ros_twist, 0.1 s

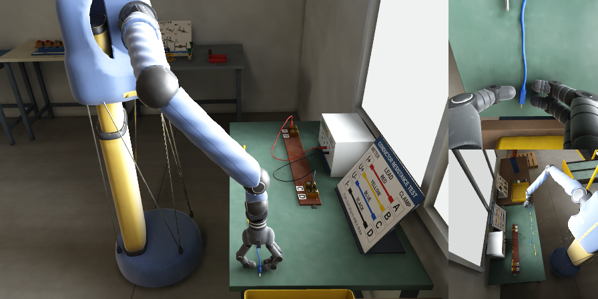R 389 -922 6, 2 -15 -99, 97 -23 6, 26, tips 0 -25 158, 15 24 160, -15 23 160. Base. Camera 100 -1806 1066, 16 84 -52, 98 -21 -3

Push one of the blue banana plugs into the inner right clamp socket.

twist: {linear: {x: 0.003, y: -0.006, z: -0.009}, angular: {x: 0.00, y: 0.00, z: 0.00}}
gripper: {position: 0.026}
thumb: {thumb_x: 0.000, thumb_y: 0.000, thumb_z: 0.000}
index: {index_x: 0.000, index_y: 0.000, index_z: 0.000}
middle: {middle_x: 0.000, middle_y: 0.000, middle_z: 0.000}
cmd_vel: {linear: {x: 0.000, y: 0.000}, angular: {z: 0.00}}
